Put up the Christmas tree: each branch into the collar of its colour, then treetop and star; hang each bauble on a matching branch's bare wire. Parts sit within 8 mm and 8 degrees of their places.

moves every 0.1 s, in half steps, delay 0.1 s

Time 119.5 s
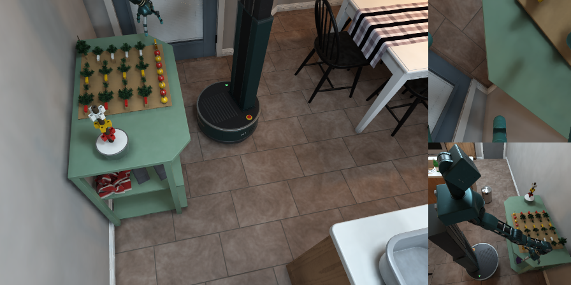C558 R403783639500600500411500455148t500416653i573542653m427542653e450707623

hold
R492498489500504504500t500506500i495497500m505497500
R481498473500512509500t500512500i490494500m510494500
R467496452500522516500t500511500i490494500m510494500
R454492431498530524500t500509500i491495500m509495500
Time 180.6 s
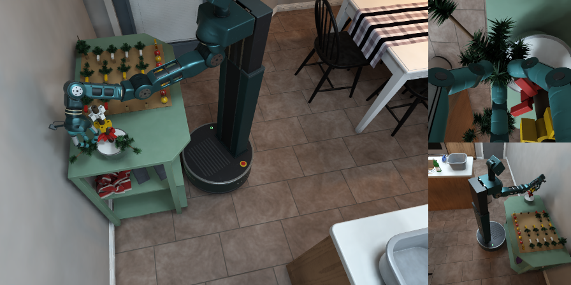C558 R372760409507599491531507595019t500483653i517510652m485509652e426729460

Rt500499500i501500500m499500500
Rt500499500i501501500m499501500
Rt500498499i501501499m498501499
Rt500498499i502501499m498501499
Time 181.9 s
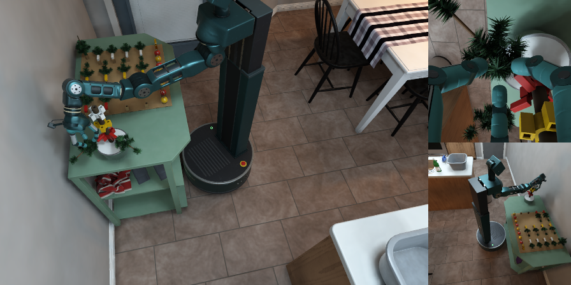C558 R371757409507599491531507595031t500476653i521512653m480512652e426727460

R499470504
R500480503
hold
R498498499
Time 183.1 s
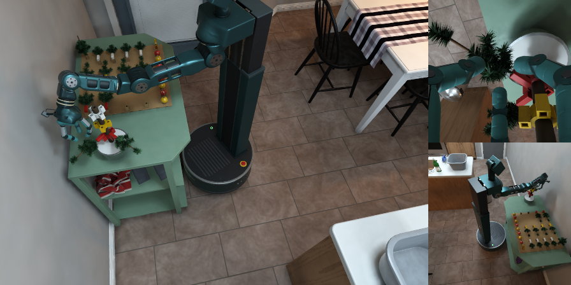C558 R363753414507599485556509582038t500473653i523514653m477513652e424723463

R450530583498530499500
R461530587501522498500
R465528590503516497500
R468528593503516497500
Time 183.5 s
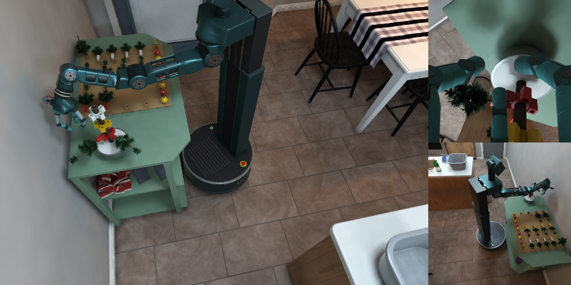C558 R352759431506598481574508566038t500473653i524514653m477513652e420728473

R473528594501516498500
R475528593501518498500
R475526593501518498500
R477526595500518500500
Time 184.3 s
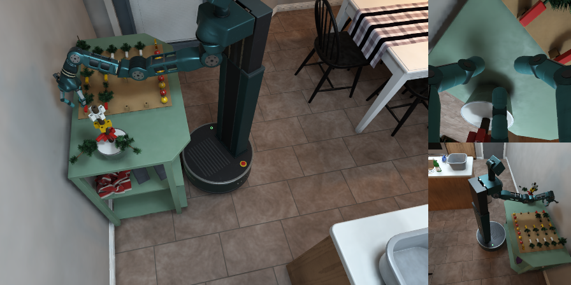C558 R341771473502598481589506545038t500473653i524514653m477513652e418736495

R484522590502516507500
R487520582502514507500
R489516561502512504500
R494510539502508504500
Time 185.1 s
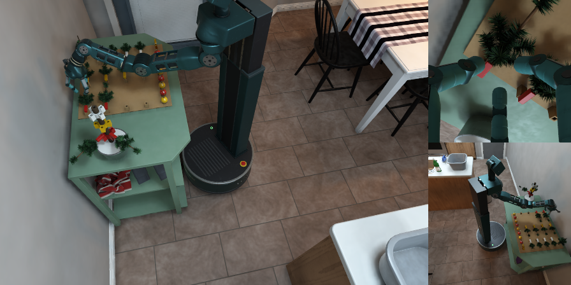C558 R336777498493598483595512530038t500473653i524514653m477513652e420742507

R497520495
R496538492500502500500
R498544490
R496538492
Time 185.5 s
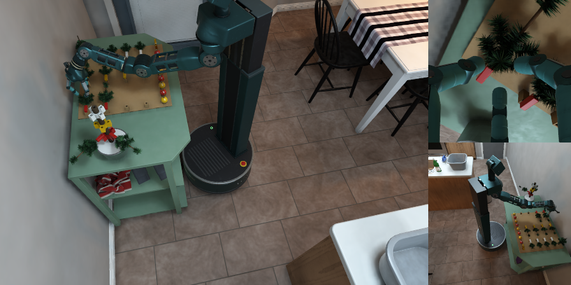C558 R336783497493598483595512529038t500473653i524514653m477513652e420744507

R498530496
R500520497
R498510499
hold
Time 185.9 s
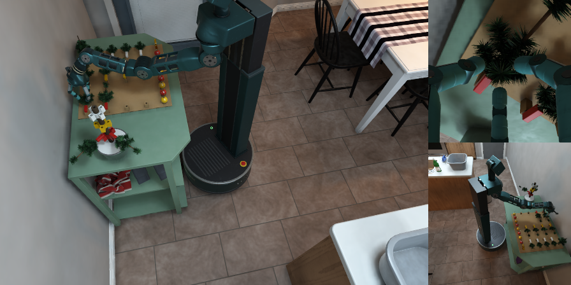C558 R335788496493598483595512529038t500473653i524514653m477513652e421746506

hold
Rt500503500i498499500m502499500
Rt500506500i496498500m504498500
hold
Rt500506500i496498500m504498500
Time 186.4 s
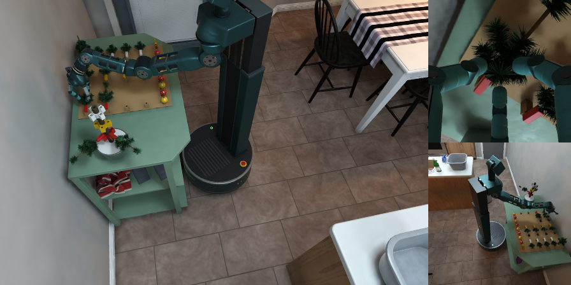C558 R335788496493598483595512529032t500477653i521512652m479512652e421746506

Rt500506500i496498500m504498500
Rt500506500i496498500m504498500
Rt500506500i496498500m504498500
Rt500501500i499500500m501500500
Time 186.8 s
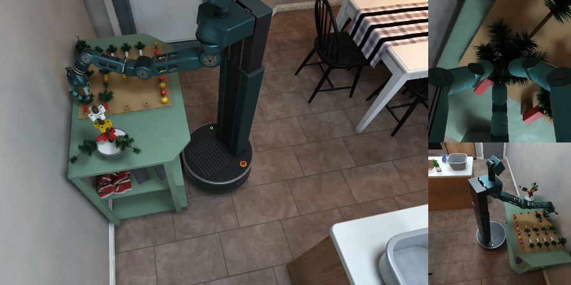C558 R335788496493598483595512529022t500483653i517510653m482510653e421746506

Rt500506497i493496497m507496497
Rt500511494i487493493m513493493
R501500498t500514492i483490490m517490490
R501496498503500503500t500513493i484491491m516491491
R501494496506500502500
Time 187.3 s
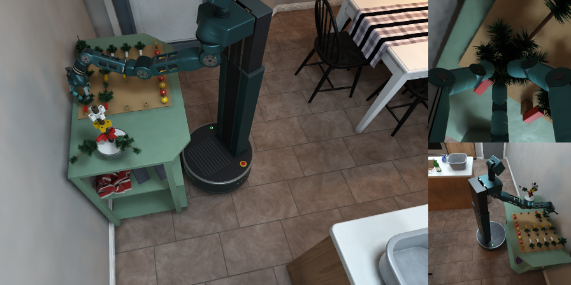C558 R335788496493598483595512529019t500484652i516509652m484509652e421746506

R501492496507500501500t500512494
R499488494507500501500
R500484497
R501478498502500501500
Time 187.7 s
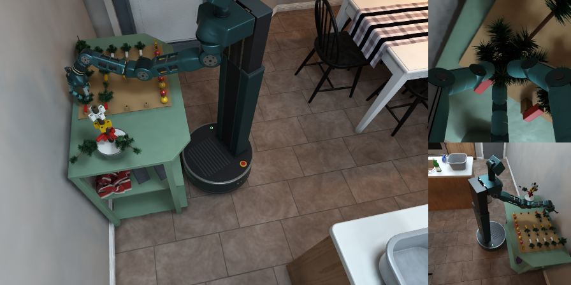C558 R335787495492599488595511530018t500484652i516509652m484509652e421746504

R500474500
R500472500
R500468500
R500470500
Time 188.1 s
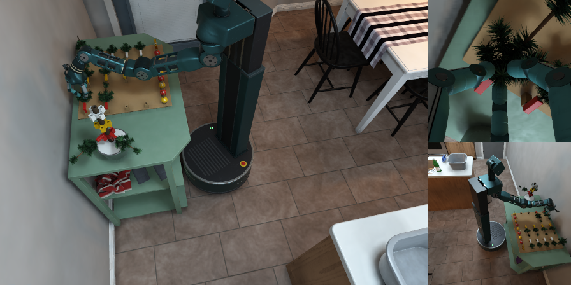C558 R335782495491599489595512530018t500484652i516509652m484509652e420745504

R500482500
hold
hold
hold
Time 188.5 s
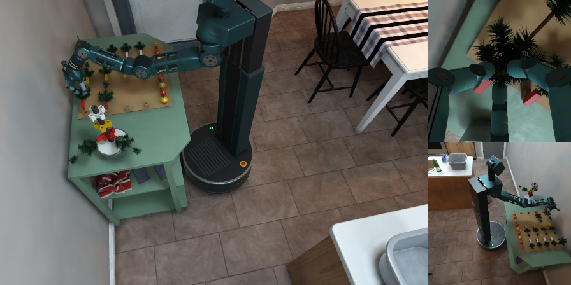C558 R335777495491599489595512530018t500484652i516509652m484509652e419743504

R510490482500494497500
R519480461499486494500
R529468439498480493500
R538460422496474492500
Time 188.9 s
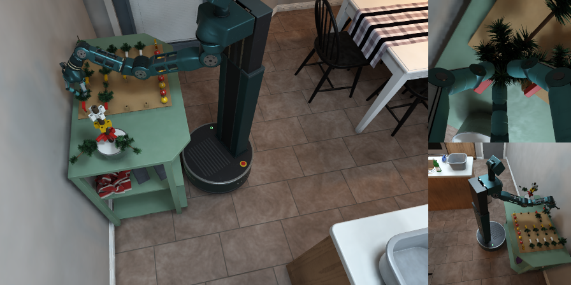C558 R338775489495599488593509536018t500484652i516509652m484509652e419742502

R544454414496470492500
R545454413495468493500
R547454414495468496500
R547454414495466496500
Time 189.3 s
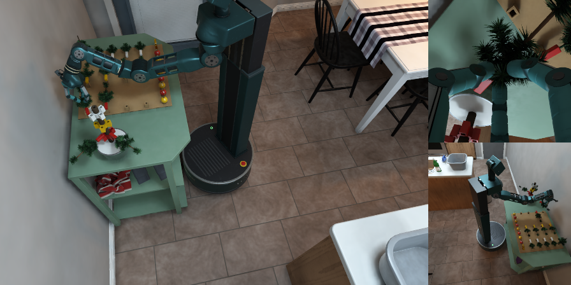C558 R347765470502599485583507556018t500484652i516509652m484509652e419740495

R548454415496466499500
R550456417496466502500
R548462418497464503500
R546470424501462506500
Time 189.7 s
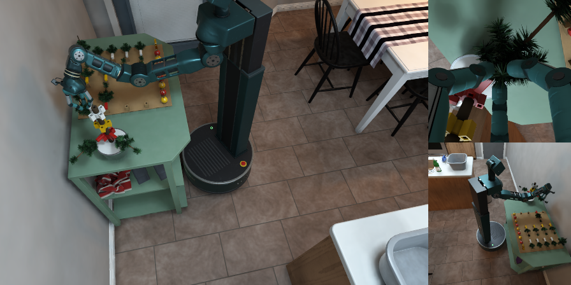C558 R358755452506598484565509575018t500485652i516509652m484509652e419738486

R537482442503468505500
R524494461505476507500
R512498482
R504500495500496500500
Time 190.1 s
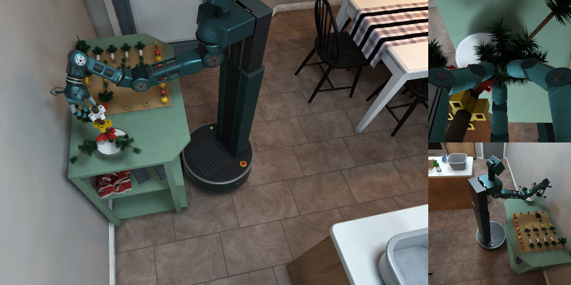C558 R365752440504599488547509588018t500485652i516509652m484509652e421737478

hold
hold
R499506502500502500500
R499512502501502498500
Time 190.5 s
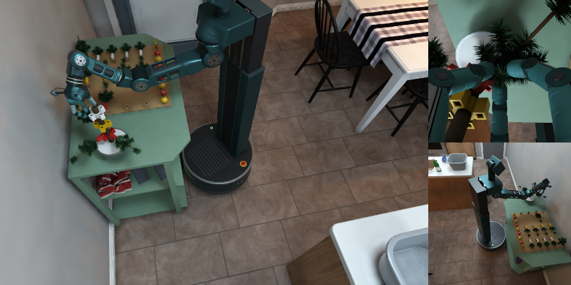C558 R365752440505599487546509588018t500485652i516509652m484509652e421737477

R499516502
R500516500
R500518500
R499520502498500499500
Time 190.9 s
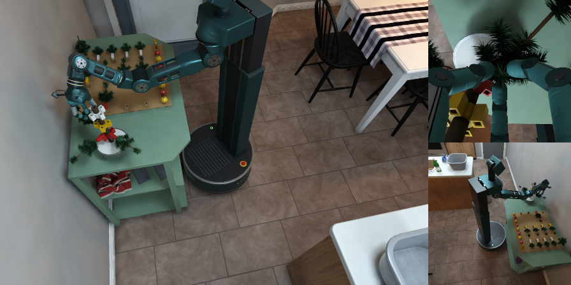C558 R365755441505599488547508588018t500485652i516509652m484509652e421739478

R499522502498500496500
R499520502
R497512500
hold
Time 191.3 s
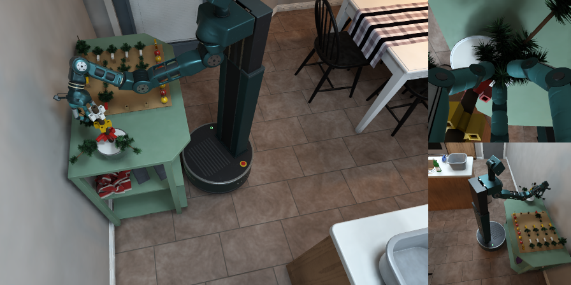C558 R365760441507599487547508588018t500485652i516509652m484509652e422741478

hold
Rt500509496i488493493m512494494
Rt500503499i496498498m504498498
Rt500499500i501500500m499500500
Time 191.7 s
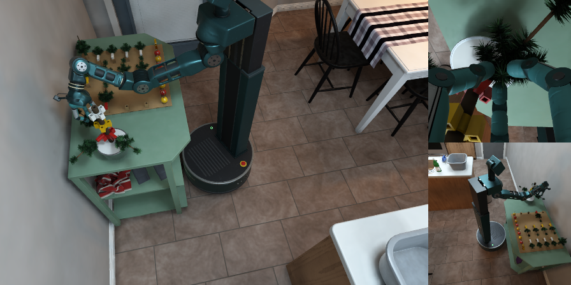C558 R365760441507599487547508588019t500484652i516509652m484509652e422741478

Rt500499500i501501500m499501500
Rt500498500i501501500m499501500
Rt500498500i502501500m498501500
Rt500496500i503502500m497502500
Ri502501500
Rt500496500
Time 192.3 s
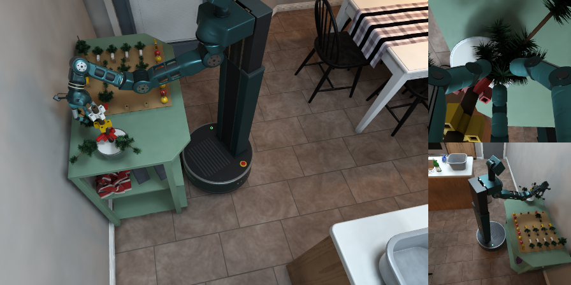C558 R365760441507599487547508588027t500480653i520511652m480511652e422741478

hold
R502498501
R500490503
R497478503i501500500
R497468503
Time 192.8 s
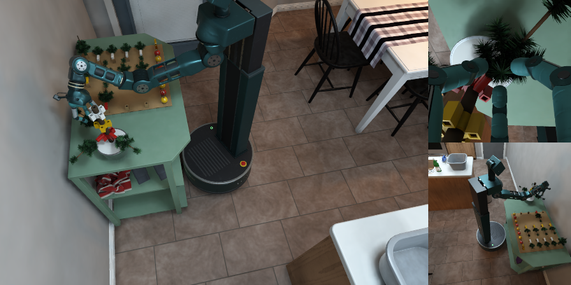C558 R365759441507599487547508588031t500476653i520512652m479512652e422741478

R499462504
R499466504
R497474503
R499486502
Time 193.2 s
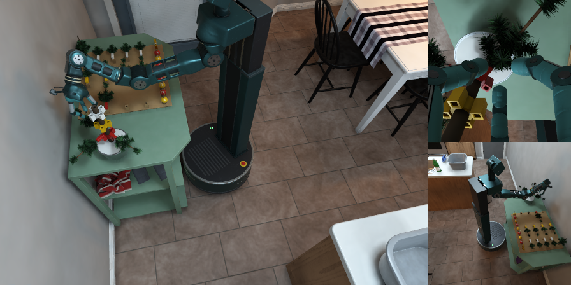C558 R364751442507599487547508588031t500476653i521512652m479512652e420735479

hold
hold
R495508519501506498500t500497500i502501500m498501500
R488518540504514498500t500496500i503502500m497502500
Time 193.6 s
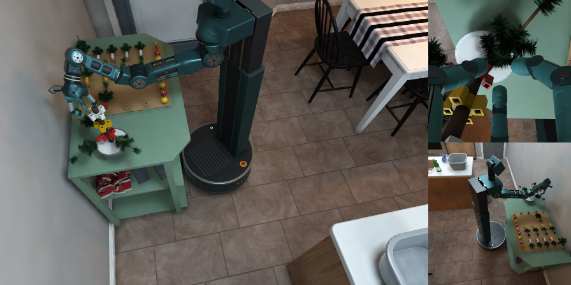C558 R364750442507599487548508588031t500476653i521512652m479512652e420734479

R482530563504520498500
R480538579507524498500
R481544587510526498500
R486544590511526496500
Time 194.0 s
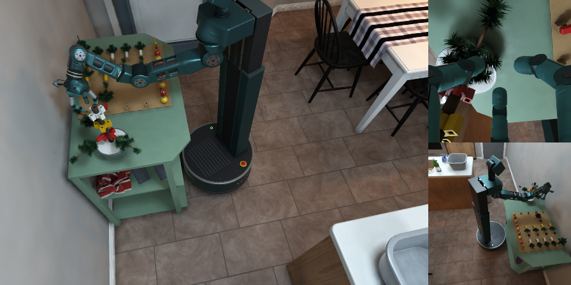C558 R360757457507599490561503579038t500473653i524514652m476514652e420738485

R492546592511526496500
R495546591511524496500
R500544592511522496500
R500542592513522497500
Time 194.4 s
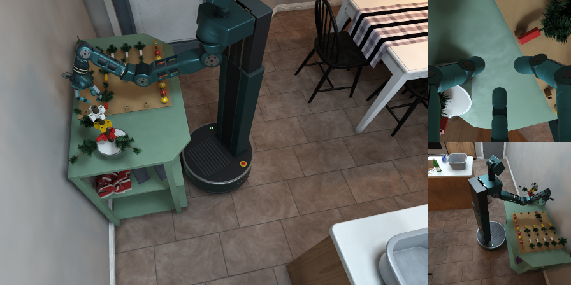C558 R359767478509600497575496566038t500472653i524514652m476514652e421746494

R502542587511522499500
R502536579510520500500
R502526561507516501500
R501518540506510502500
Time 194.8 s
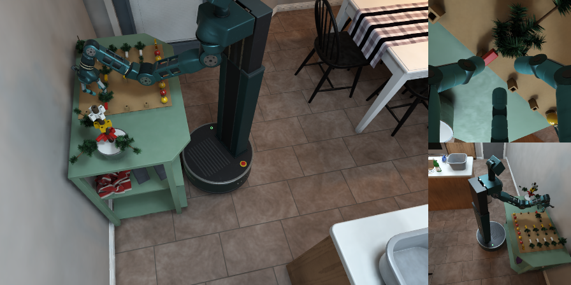C558 R359776496510599503584490553038t500472653i524514652m476514652e423752502

R500508518
hold
hold
hold
R503520500501500498500
